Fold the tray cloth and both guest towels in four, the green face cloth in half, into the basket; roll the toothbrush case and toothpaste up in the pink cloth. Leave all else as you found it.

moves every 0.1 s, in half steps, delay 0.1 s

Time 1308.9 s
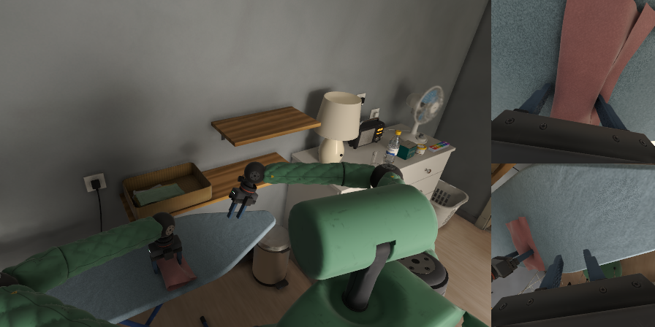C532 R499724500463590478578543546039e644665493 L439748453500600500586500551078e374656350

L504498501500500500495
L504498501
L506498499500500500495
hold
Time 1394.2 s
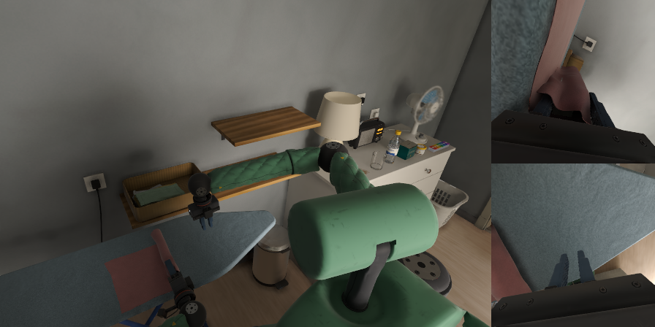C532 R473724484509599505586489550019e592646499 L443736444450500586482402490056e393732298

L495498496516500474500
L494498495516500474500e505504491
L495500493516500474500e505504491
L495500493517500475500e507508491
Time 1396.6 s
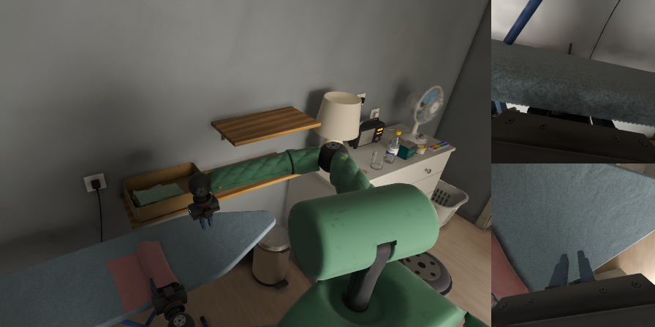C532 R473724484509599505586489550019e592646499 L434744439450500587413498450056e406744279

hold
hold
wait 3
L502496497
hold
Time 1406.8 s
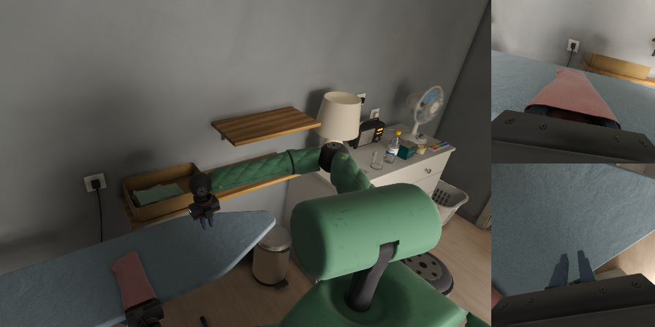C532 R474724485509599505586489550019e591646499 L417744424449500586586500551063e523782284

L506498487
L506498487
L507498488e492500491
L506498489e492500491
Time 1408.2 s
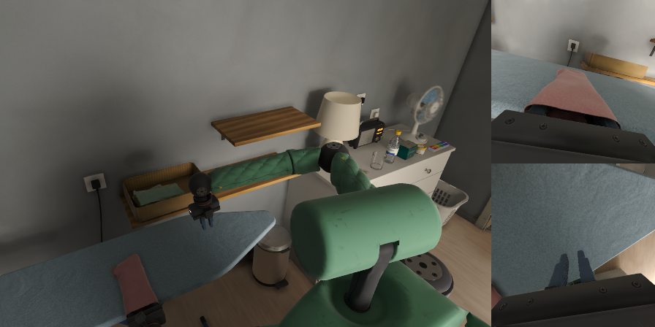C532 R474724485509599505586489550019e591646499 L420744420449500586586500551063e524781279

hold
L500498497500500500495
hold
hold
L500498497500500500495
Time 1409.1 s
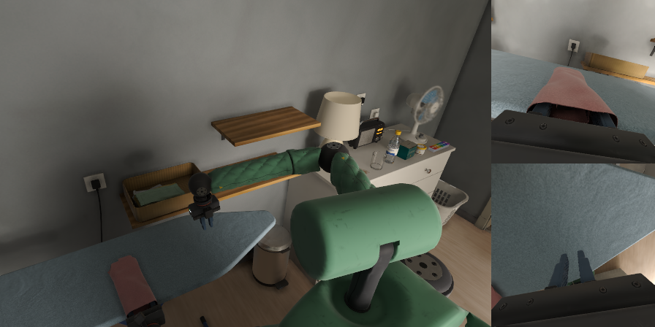C532 R474724485509599505586489550019e591646499 L419744419449501586586500551057e524781279

hold
hold
R495496493
R486496489 L498498499
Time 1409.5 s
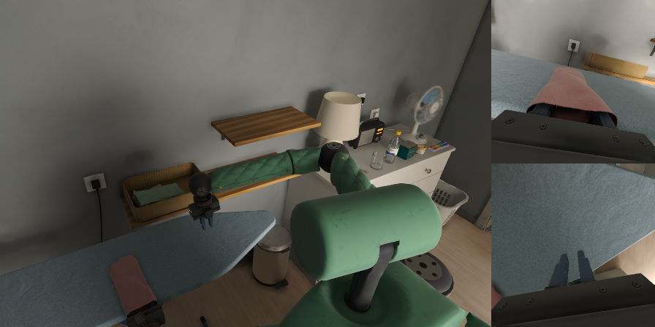C532 R474724485509599505586489550019e591646499 L419744420449501586586500551056e524781279

R477498481 L496498502
R467498474 L496498505
R458496469 L495498506
R452496467 L495498506502502501500
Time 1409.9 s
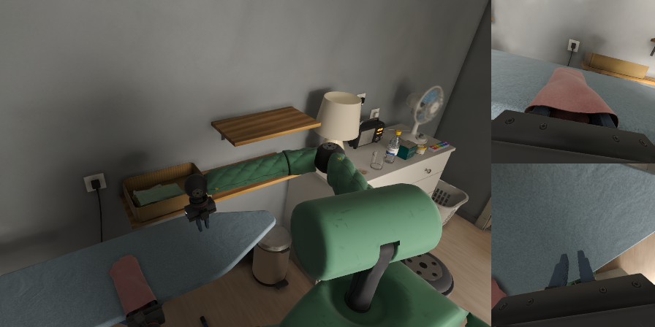C532 R468724480509599505586489550019e584647498 L419744421449501586586500551056e523782280

R450498463 L495498506
R450498463 L494496508
R450496463 L495496509
R453496465 L497496508
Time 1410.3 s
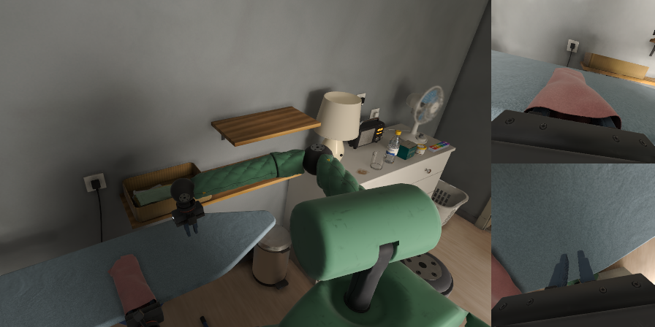C532 R458724474509599505586489550019e575648496 L418744422450500586586500550056e521782281

R453496465 L497496508
R453496465 L497498508
R452496464 L497498508
R452496464 L497496508
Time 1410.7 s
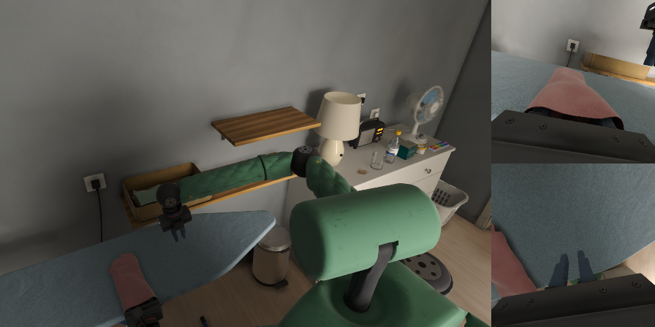C532 R448724467510599505586489550019e563649493 L417744424450500586586500550056e520783283

R453496465 L495496509
R453498465 L495496509
R453498465 L497496508
R453500465 L499496504e501502521
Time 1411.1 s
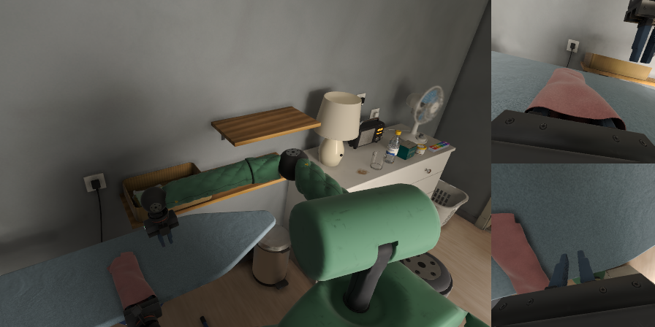C532 R437724459510599505586489550019e552650489 L415744426450500586586500550056e519783286

R458502466 L500498503e502502520
R461506469 L502498504e496502515
R462510470 Le494502511
R464512471
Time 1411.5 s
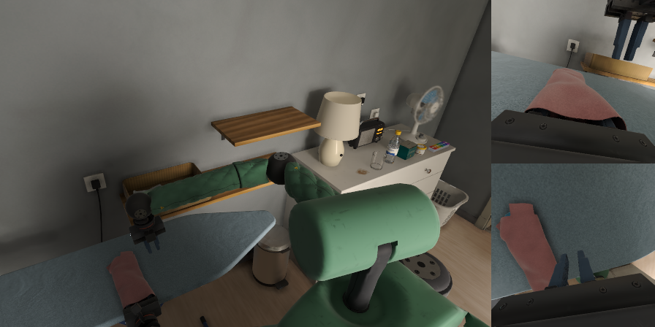C532 R427725452510599505586489550019e541651483 L415744427450500586586500550056e520783288

R462514470
R464512471
R464512471
R466512473
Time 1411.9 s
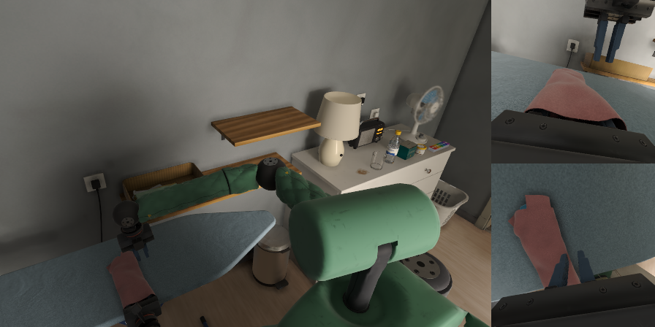C532 R418729446510599505586489550019e532654478 L415744427450500586586500550056e520783288

R469512475
R473510476
R482506483
R489502488
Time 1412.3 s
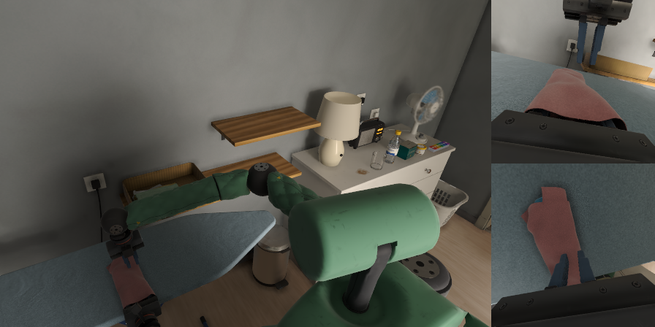C532 R410732440510599505586489550019e524656472 L415744427450500586586500550056e520783288

hold
hold
hold
hold
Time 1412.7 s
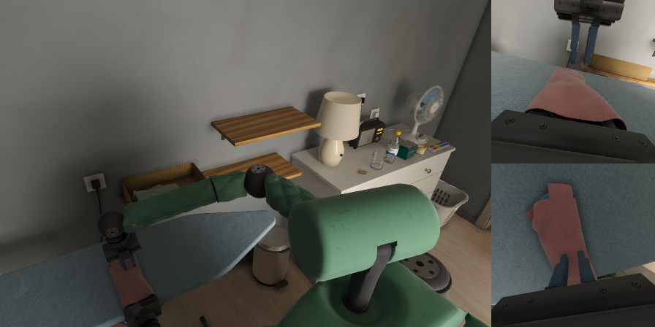C532 R409733440509599505586489550019e523656471 L415744427450500586586500550056e520783288

hold
hold
L504496501
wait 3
R501500498
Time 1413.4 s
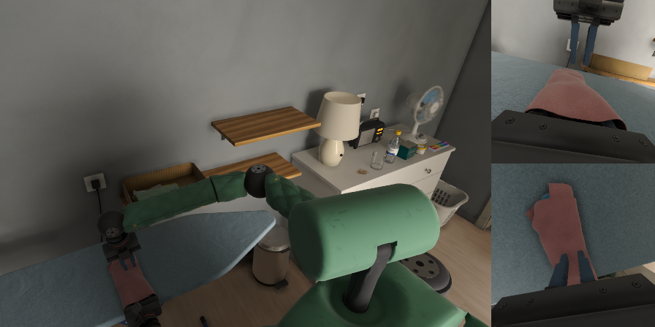C532 R409733440509599505586489550019e523656472 L415744428450500586586500550056e520783288

R500502497
R501506496
R498510496
R497514495
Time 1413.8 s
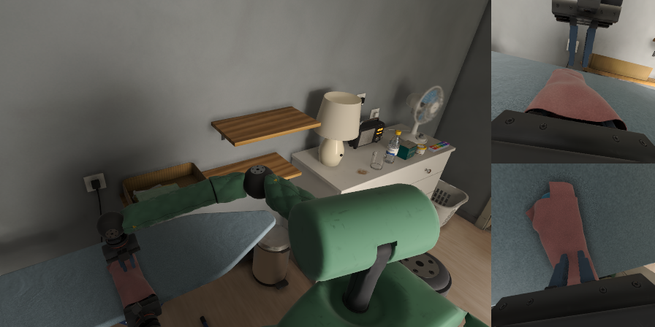C532 R408734439509599505586489550019e523657471 L415744428450500586586500550056e520783288

R497514495500500503500
R498512496
R500510497
R498508496
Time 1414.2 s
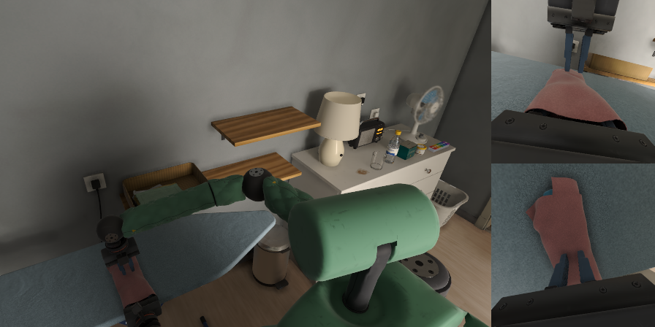C532 R407738438508599505586490550019e522659470 L415744428450500586586500550056e520783288

R498504499
hold
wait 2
R504498498
hold
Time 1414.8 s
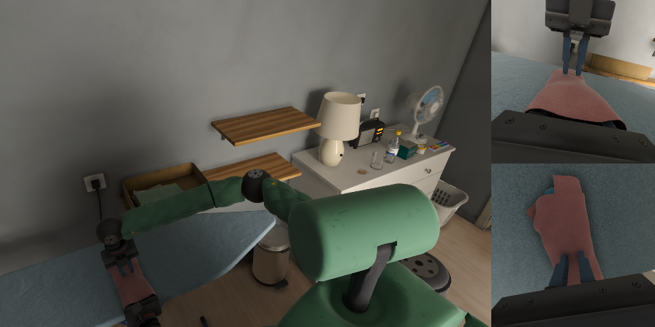C532 R406739438508600505586490550019e521660470 L415744428450500586586500550056e520783288

R503500500
R503502500
R503502500
R503500500
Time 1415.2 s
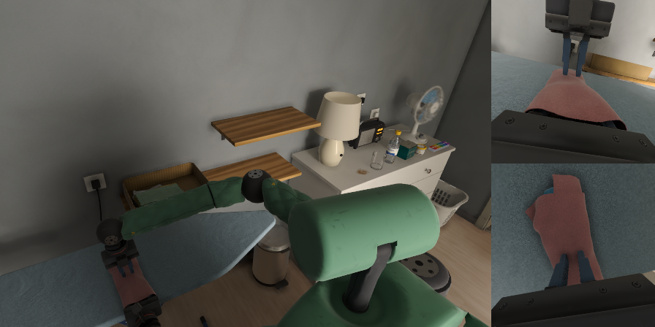C532 R406740438508600505586490550019e521661470 L415744428450500586586500550056e520783288

R503500500
R504500498
R504500498
R503500500
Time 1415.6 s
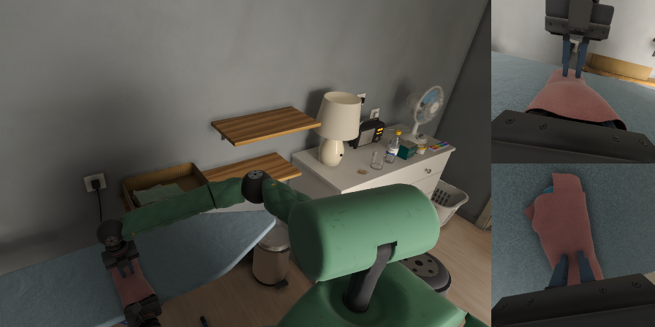C532 R407741438508600505586490550019e521661470 L415744428450500586586500550056e520783288

R503502500
R503502500
hold
hold
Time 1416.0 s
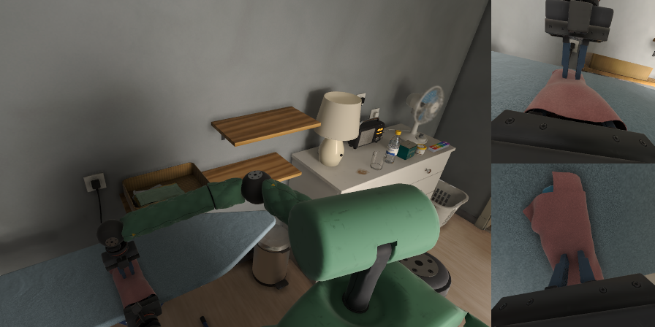C532 R407742438508600505586490550018e521662469 L415744428450500586586500550056e520783288

hold
R503500500 L504496495
L505496494
R504500498 L506496492
L507496491
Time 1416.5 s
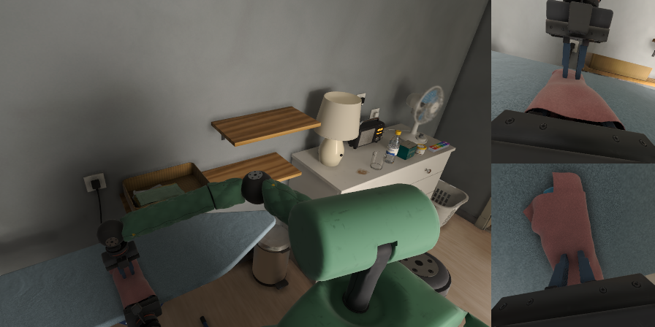C532 R407742438508600505586490550018e521662469 L415744427450500586586500550056e521783287

L509496489
L509496489
L507496491
L506496492
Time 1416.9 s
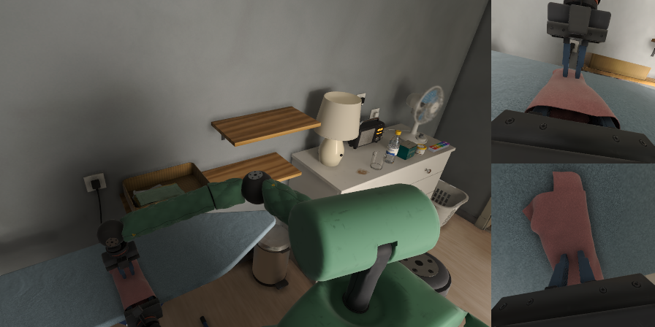C532 R407742438508600505586490550018e521662470 L416744425450500586586500550056e522783286

L506496492
hold
L505496494
hold
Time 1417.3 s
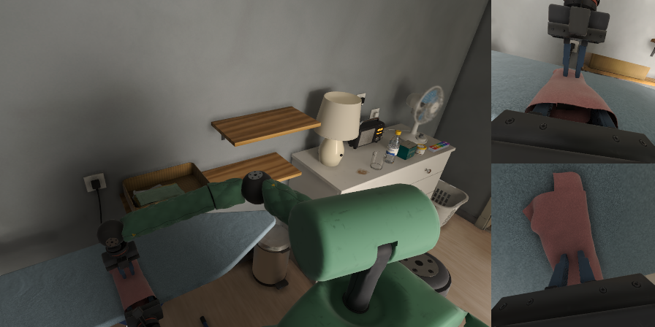C532 R407742438508600505586490550018e521662469 L417744424450500586586500550056e522782284

hold
hold
L504496498502500501510
L504496498502500501506
hold
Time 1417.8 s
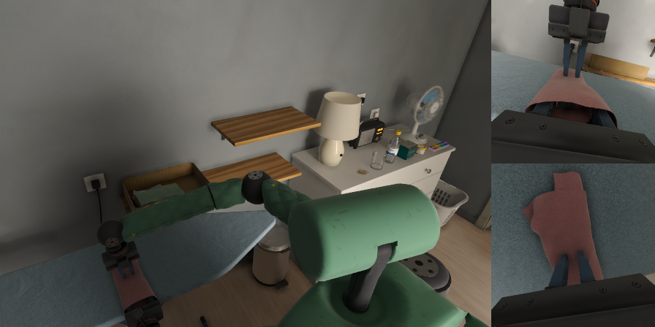C532 R407742438508600505586490550018e521662469 L417744424450499586586500550056e522782284

hold
R504500501
hold
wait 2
L504498495
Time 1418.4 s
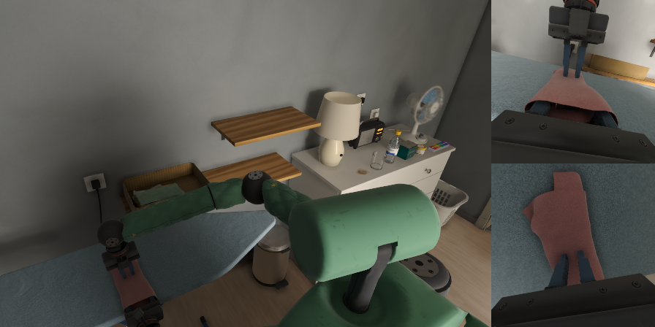C532 R407742438508600505586490550019e521662470 L417744424450499586586500550062e522782284

L506498492
R503500500 L507496491
L509496489
L510498487
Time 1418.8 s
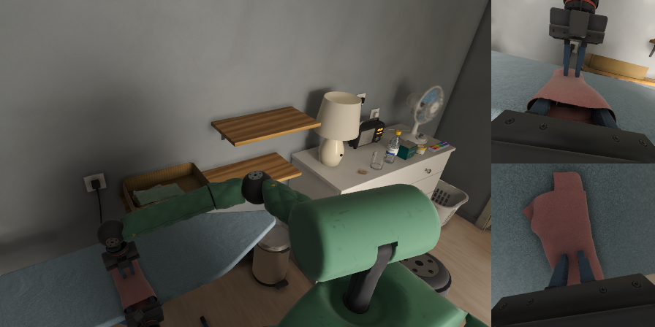C532 R407742438508600505586490550019e521662470 L418744422450499586586500550062e523782282

L509498489
L509498489
L510498487
L510496487
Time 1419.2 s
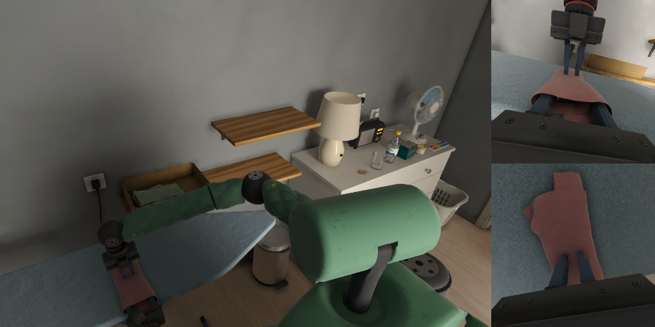C532 R407742438508600505586490550019e521662470 L419744420450499586586500550062e524781280

L508496486
L508496486
L510498487
L509498489
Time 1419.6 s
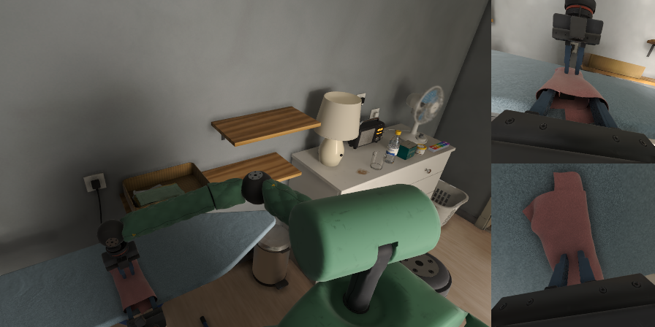C532 R407742438508600505586490550019e521662469 L421744417450499586586500550062e526780277

L509498489
L510498487500500500495
L511496486
L510496485
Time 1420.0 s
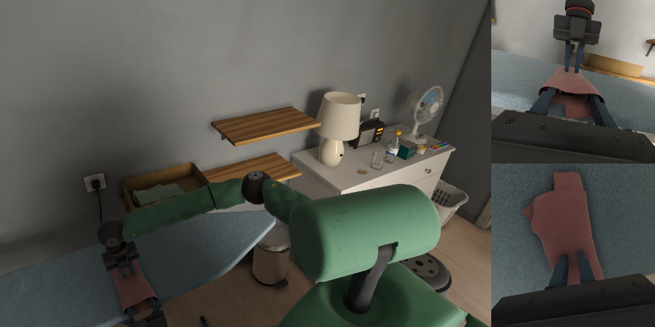C532 R407742438508600505586490550019e521662469 L423744414450499586586500550062e528779273

L510496485
L511498483
L512498484500500500495
L512498484
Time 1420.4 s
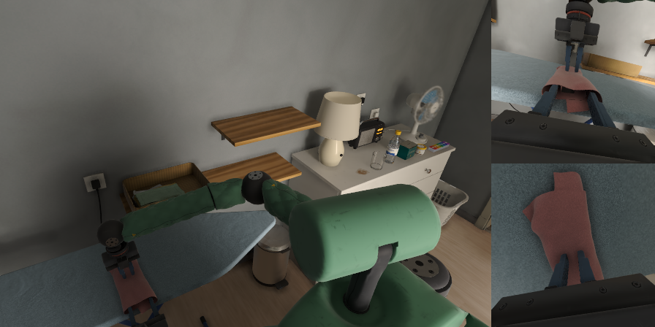C532 R407742438508600505586490550019e521662469 L424745411450499586586500550052e529778270

L512496484
L511496483
L510496485
R503502500 L510498485
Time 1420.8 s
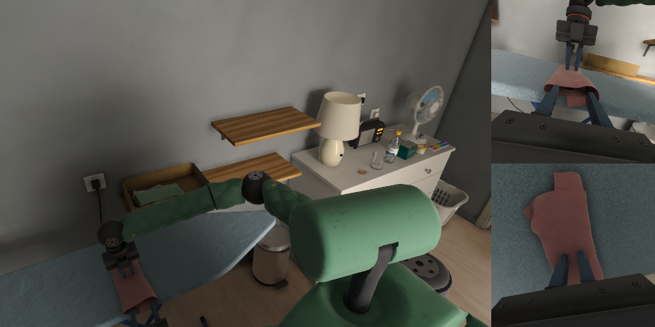C532 R407742438508600505586490550019e521662469 L426744408450499586586500550052e531777266

L510498487500500500497
R504500501 L507498491
hold
hold
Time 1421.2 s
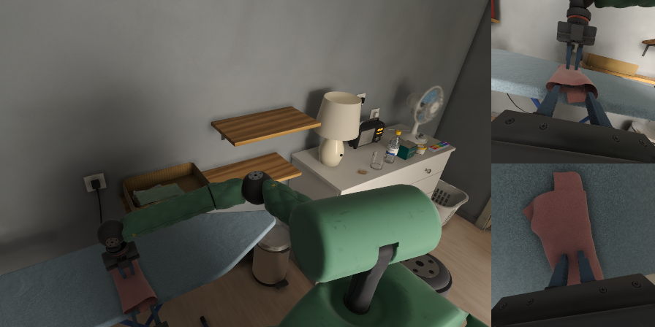C532 R407742438508600505586490550019e521662469 L428744405450500586586500550049e533775263

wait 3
R503496500 L504496498
R503490500 L502494497500500500504
R503480500 L501490496
R504468501501500498500 L501488496499500502508
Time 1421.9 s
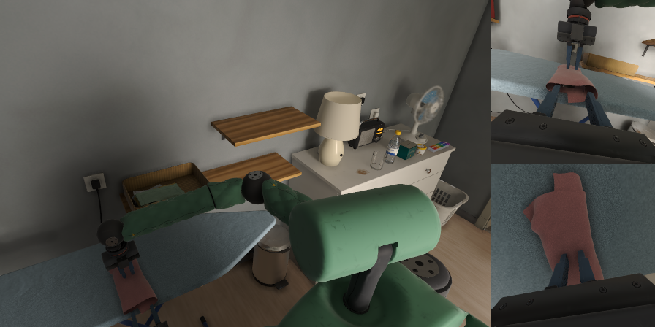C532 R407741438508600505586490550019e521662470 L428744405450500586586500550049e533775263

R506462499 L499486494
R507460501 L498484493500500500503
R517460504 L493482492
R529460508500500500511 L490482490500500500505
